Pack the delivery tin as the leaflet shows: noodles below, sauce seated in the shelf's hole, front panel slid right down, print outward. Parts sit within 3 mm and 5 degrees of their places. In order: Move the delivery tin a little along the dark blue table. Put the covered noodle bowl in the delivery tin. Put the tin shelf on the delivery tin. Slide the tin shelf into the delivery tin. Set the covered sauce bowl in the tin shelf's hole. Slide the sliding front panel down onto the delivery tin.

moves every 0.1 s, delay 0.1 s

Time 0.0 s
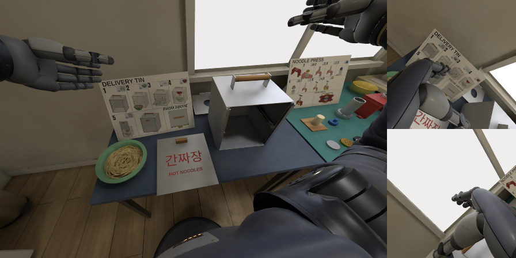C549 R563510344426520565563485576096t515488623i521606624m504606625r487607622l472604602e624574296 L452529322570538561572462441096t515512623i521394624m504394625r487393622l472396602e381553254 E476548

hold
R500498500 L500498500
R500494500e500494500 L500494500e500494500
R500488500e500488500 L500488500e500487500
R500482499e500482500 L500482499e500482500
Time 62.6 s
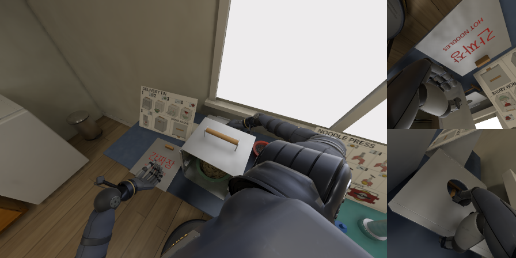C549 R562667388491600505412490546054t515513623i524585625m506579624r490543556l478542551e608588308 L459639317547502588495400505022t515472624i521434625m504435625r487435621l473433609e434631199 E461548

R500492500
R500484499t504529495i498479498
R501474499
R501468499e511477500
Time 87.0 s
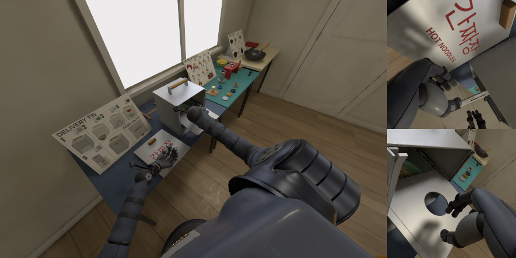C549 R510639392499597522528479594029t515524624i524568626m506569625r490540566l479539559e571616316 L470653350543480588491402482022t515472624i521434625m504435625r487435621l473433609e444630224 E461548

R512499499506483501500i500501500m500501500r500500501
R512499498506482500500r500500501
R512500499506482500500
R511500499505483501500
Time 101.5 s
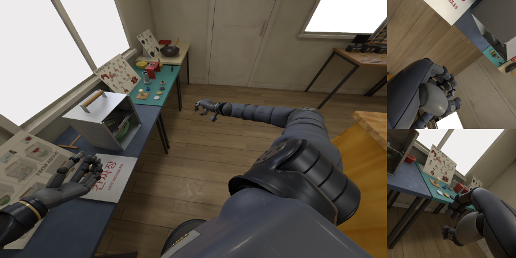C549 R510637409460585534435448555020t515529624i524565625m507564625r490540566l479539560e597578329 L421588297522480595495402481022t515472624i521434625m504435625r487435621l473433609e426629194 E461548

R500500501 L499500502 B522500467
R501502502 L500501504 B529499455
B535498444
R501501501 L501500502 B540498437
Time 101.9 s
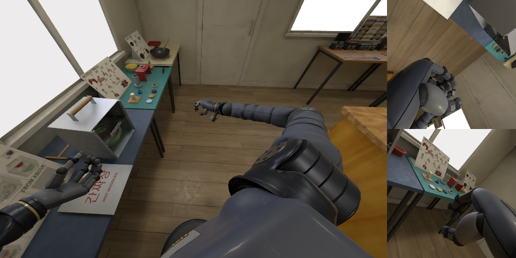C549 R511637409461585534435448555020t515529624i524565625m507564625r490540566l479539560e598577329 L421588297522480595495402480022t515472624i521434625m504435625r487435621l473433609e425629197 E461548

B545497432
R501500500 B548497427
B549497425
B549497425
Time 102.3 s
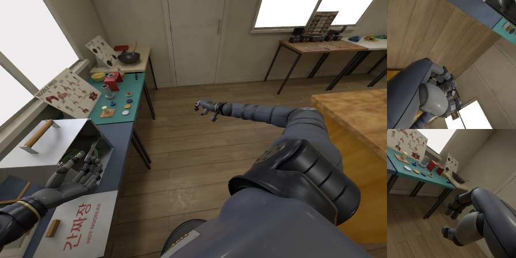C549 R511637409461585534435448555020t515529624i524565625m507564625r490540566l479539560e599577328 L421588297522480595495402481022t515472624i521434625m504435625r487435621l473433609e425629198 E461548

B548497425
R501500500 B545497430
B541497436
B536498445
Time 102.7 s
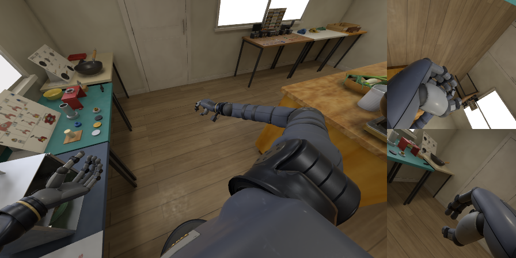C549 R511637409461586534435448556020t515529624i524565625m507564625r490540566l479539560e599577328 L421588297522480595495402481022t515472624i521434625m504435625r487435621l473433609e425629197 E461548

R500499499 B530498455
R499499499 B523499465
B515499477
R499498498 B507499489
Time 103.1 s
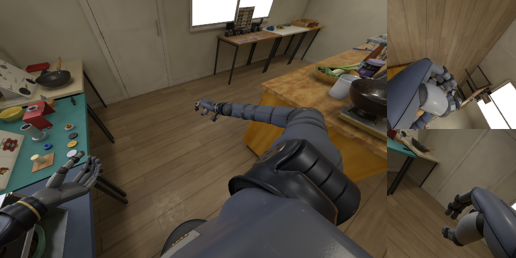C549 R511637409461586534435448556020t515529624i524565625m507564625r490540566l479539560e598577328 L421588297522480595495402481022t515472624i521434625m504435625r487435621l473433609e427629193 E461548

R499498498 L500499497 B503499500
B502499509
B504499518
B506499526
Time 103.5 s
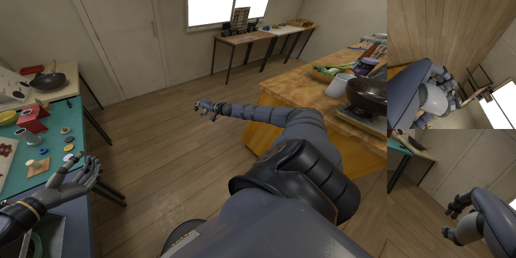C549 R510637409460585534435448555020t515529624i524565625m507564625r490540566l479539560e595578330 L421588297522480595495402480022t515472624i521434625m504435625r487435621l473433609e426629193 E461548

R498501501 L498501500 B509500534
R498500500 B511500541
B513500548
R499499500 B514500555
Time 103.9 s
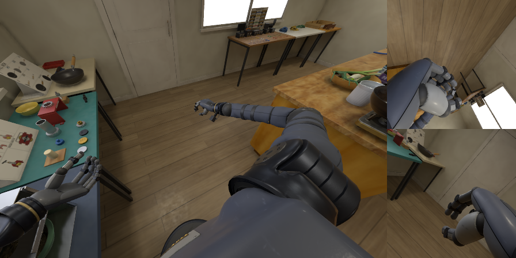C549 R510637409461585534435448556020t515529624i524565625m507564625r490540566l479539560e594578331 L421588297522480595495402481022t515472624i521434625m504435625r487435621l473433609e427629191 E461548

B515500561
R499500500 L499500500 B517500567
B519501572
R498500499 B520501578
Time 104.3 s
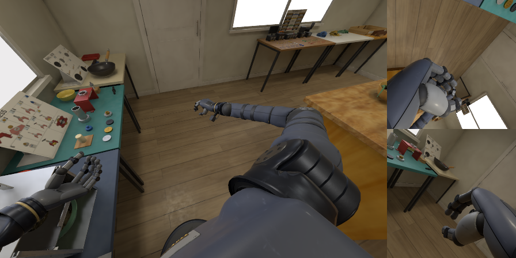C549 R510637409461585534435448556020t515529624i524565625m507564625r490540566l479539560e593577332 L421588297522480595495402481022t515472624i521434625m504435625r487435621l473433609e426629191 E461548

B521501581
L499500499 B521501584
B521502586
B522502587
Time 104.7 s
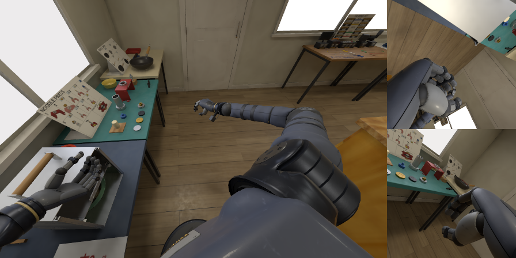C549 R509637409461586534435448556020t515529624i524565625m507564625r490540566l479539560e592577332 L421588297522480595495402481022t515472624i521434625m504435625r487435621l473433609e427628190 E461548

B523502586
B522502585
B521502584
B521502581
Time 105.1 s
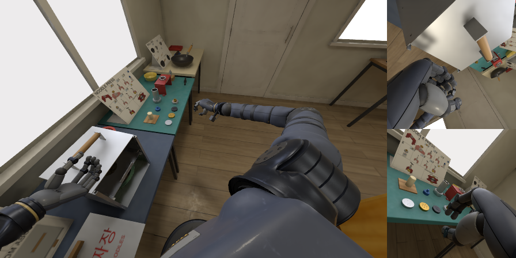C549 R510637409461586534435448556020t515529624i524565625m507564625r490540566l479539560e593577332 L421588297522480595495402481022t515472624i521434625m504435625r487435621l473433609e427628190 E461548

R500499499 B521502578
L500500499 B519502573
R500500500 B518501568
B516501562
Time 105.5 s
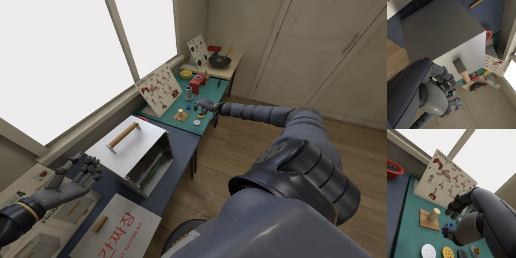C549 R510637409461586534435448556020t515529624i524565625m507564625r490540566l479539560e594578332 L421589297522480595495402481022t515472624i521434625m504435625r487435621l473433609e427628191 E461548

B515501557
R501499499 B513501550
B511501542
R501500500 L501500501 B509501534
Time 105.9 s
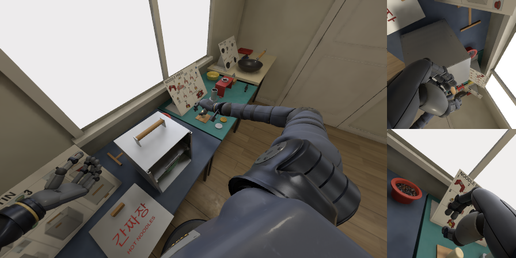C549 R510637409461586534435448556020t515529624i524565625m507564625r490540566l479539560e595577331 L421588297522480595495402481022t515472624i521434625m504435625r487435621l473433609e427628191 E461548

R502499500 B508501527
B506501519
B503501511
R502500499 L501499500
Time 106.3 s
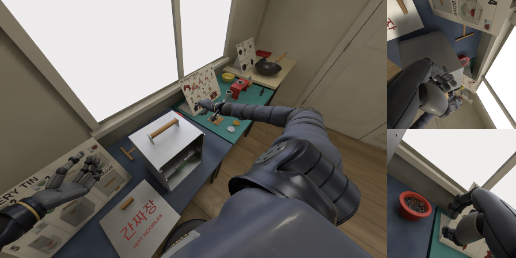C549 R510637409461586534435448556020t515529624i524565625m507564625r490540566l479539560e597577329 L421589297522480595495402481022t515472624i521434625m504435625r487435621l473433609e427629192 E461548

hold
R501499500
hold
hold
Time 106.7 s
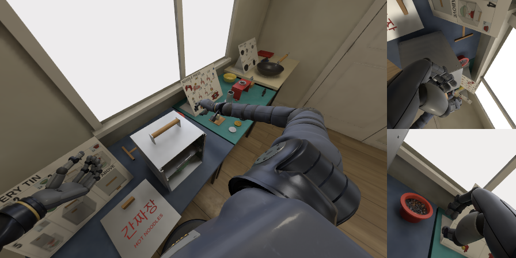C549 R510637409461585534435448556020t515529624i524565625m507564625r490540566l479539560e597577329 L421588297522480595495402481022t515472624i521434625m504435625r487435621l473433609e426629193 E461548

hold
hold
R499501499506496497500m500501500 B500500500
R496502499512491493500
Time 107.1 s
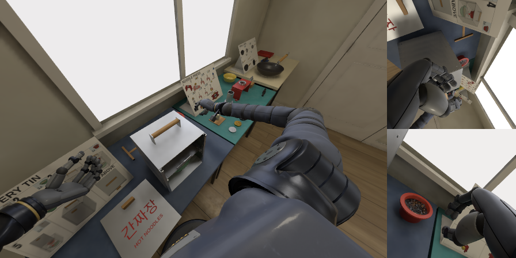C549 R510637409461585535434448554020t515529624i524565625m507564625r490540566l479539560e597578329 L421588297522480595495402481022t515472624i521434625m504435625r487435621l473433609e427629193 E461548

R495503499514490491500
R495502500514490492500
R496503499514490492500
R496502499514491492500
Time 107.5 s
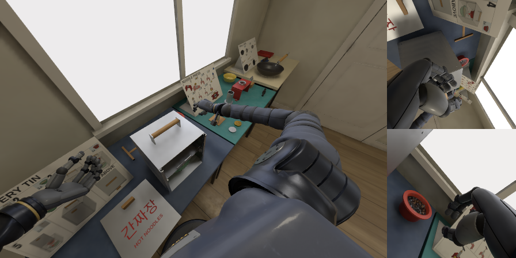C549 R508638409465581547421447532021t515529624i524565625m507565625r490540566l479539560e596582328 L421588297522480595495402481022t515472624i521434625m504435625r487435621l473433609e427629193 E461548

R495502499514491492500
R495502499514490491500
R495503499514490491500
R496503499513491492500
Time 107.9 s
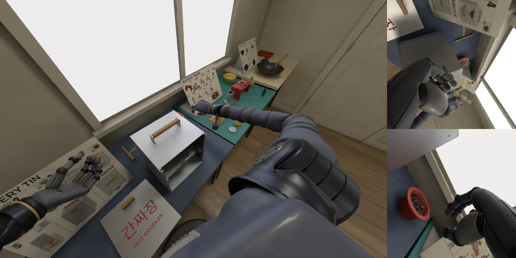C549 R506638410467574559412454509021t515529624i524565625m507565625r490540566l479539560e594584328 L421588297522480595495402481022t515472624i521434625m504435625r487435621l473433609e427629193 E461548

R496502499513491492500
R496502500514491491500
R495502500514491491500
R495502499514491491500
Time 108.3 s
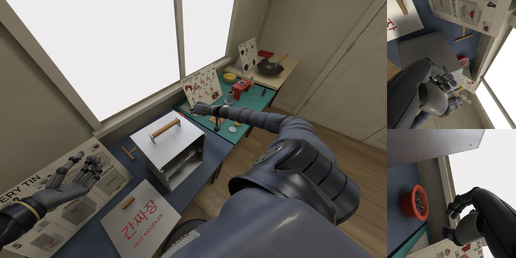C549 R505639410467565569407466488021t515529624i524565625m507565625r490540566l479539560e593587328 L421588297522480595495402481022t515472624i521434625m504435625r487435621l473433609e427629193 E461548

R496502499514491491500
R496502500514492492500
R496502500514492492500
R496502500514491491500
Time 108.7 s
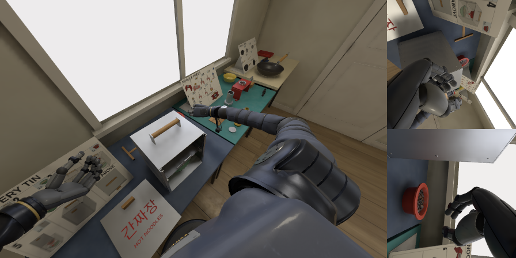C549 R502640410465553577406482470021t515529624i524565625m507565625r490540566l479539560e592589327 L421588297522480595495402481022t515472624i521434625m504435625r487435621l473433609e427629193 E461548

R496502500514491490500
R495502499514492491500
R495502500514492491500
R496502500514491490500
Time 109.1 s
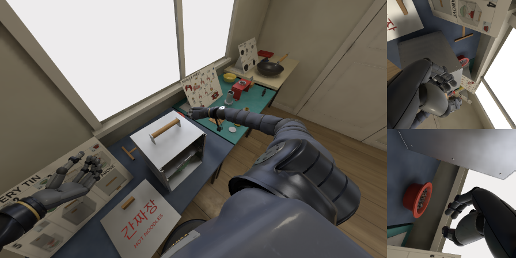C549 R500640410461540583410504456021t515529624i524565625m507565625r490540566l479539560e590590328 L421588297522480595495402481022t515472624i521434625m504435625r487435621l473433609e427629193 E461548

R496502500514491490500
R496503500513492491500
R496503500513492491500
R497502501514492490500
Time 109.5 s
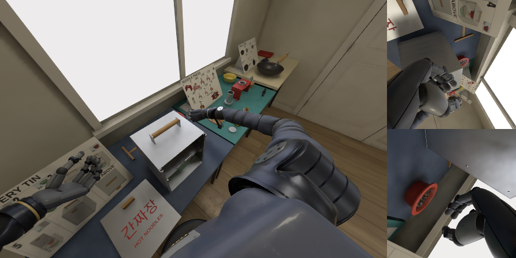C549 R498641410455528585419526448021t515529624i524565625m507565625r490540566l479539560e589590329 L421588297522480595495402481022t515472624i521434625m504435625r487435621l473433609e427629193 E461548

R497502501514492490500
R496502501513492490500
R496503500513492489500
R496503500513492489500
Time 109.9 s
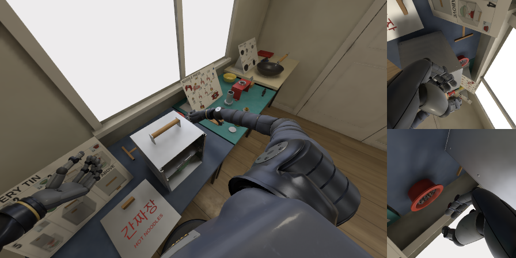C549 R496642411448518583431549447021t515529624i524565625m507565625r490540566l479539560e587590330 L421588297522480595495402481022t515472624i521434625m504435625r487435621l473433609e427629193 E461548

R497502501513491490500
R497502501513491489500
R496503501513492489500
R497503502513492489500
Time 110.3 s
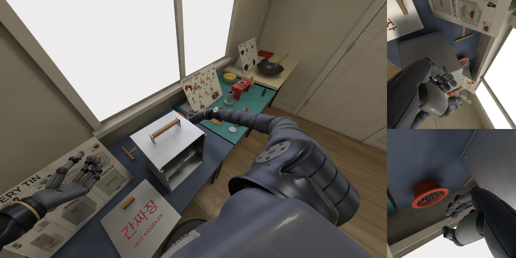C549 R494643411439510579448570451021t515529624i524565625m507565625r490540566l479539560e586589332 L421588297522480595495402481022t515472624i521434625m504435625r487435621l473433609e427629193 E461548

R497503501512492489500
R497503501512492489500
R497503502512492488500
R497503502512492488500
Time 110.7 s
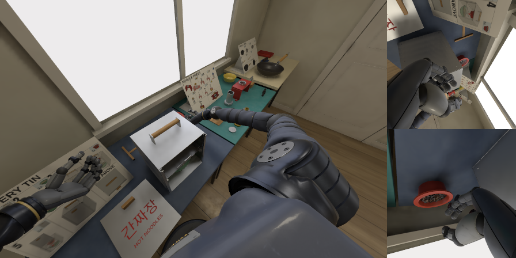C549 R493644411431506572466586461021t515529624i524565625m507565625r490540566l479539560e584587334 L421588297522480595495402481022t515472624i521434625m504435625r487435621l473433609e427629193 E461548

R498504502512492488500
R498504501512492488500
R497504502511492487500
R497504502511492487500
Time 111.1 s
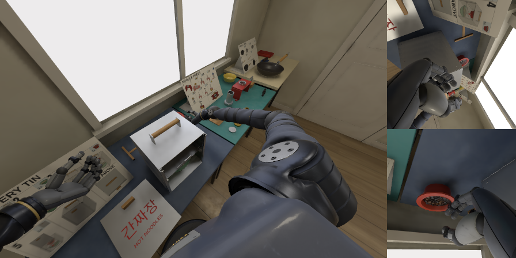C549 R491646411424506564487596475021t515529624i524565625m507565625r490540566l479539560e582585336 L421588297522480595495402481022t515472624i521434625m504435625r487435621l473433609e427629193 E461548

R497505502511492487500
R497506502510492487500
R496508502507495491500
R496510502504497495500
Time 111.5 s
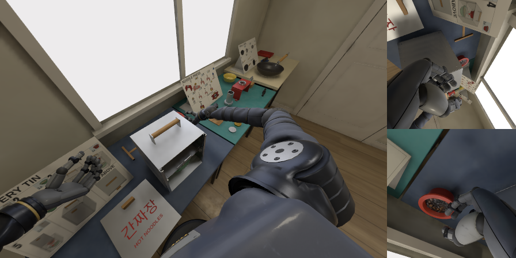C549 R490648412418512556508599491021t515529624i524565625m507565625r490540566l479539560e579585338 L421588297522480595495402481022t515472624i521434625m504435625r487435621l473433609e427629193 E461548

R498508501
hold
hold
hold
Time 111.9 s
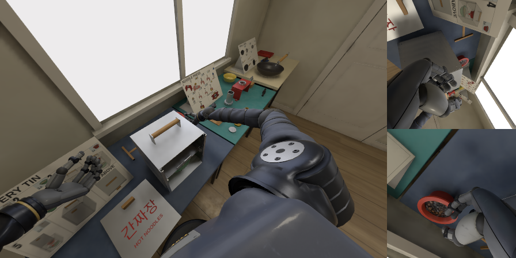C549 R489651413417513555511599493021t515529624i524565625m507565625r490540566l479539560e577586338 L421588297522480595495402481022t515472624i521434625m504435625r487435621l473433609e427629193 E461548

R498507500
R497517502
R496527503
R494532503
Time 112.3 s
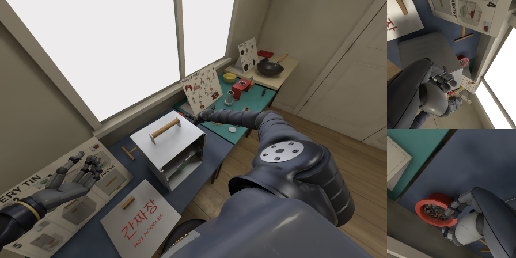C549 R488658413417513555511599493021t515529624i524565625m507565625r490540566l479539560e573590338 L421588297522480595495402481022t515472624i521434625m504435625r487435621l473433609e427629193 E461548

R491529504
R489521507
R487512509
R486506510
